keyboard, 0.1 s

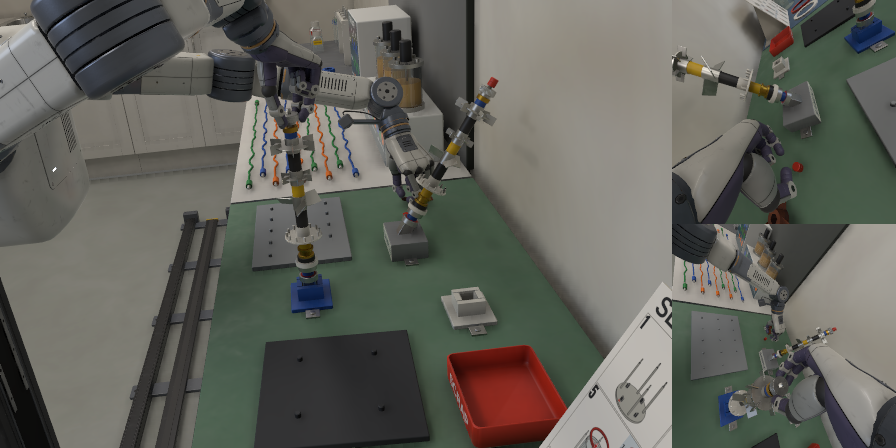R -95 286 988, 0 100 0, 63 0 77, 21, tips 14 29 124, 24 67 125, 6 63 124, -10 43 56, -22 42 51. L 99 570 1270, 0 100 0, -41 0 91, 9, tips 17 -30 107, 18 -64 108, 7 -43 74, -10 -40 66, -21 -39 59. Camera 612, -4 43 90, 100 9 0

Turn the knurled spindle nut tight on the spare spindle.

R> e11 x15
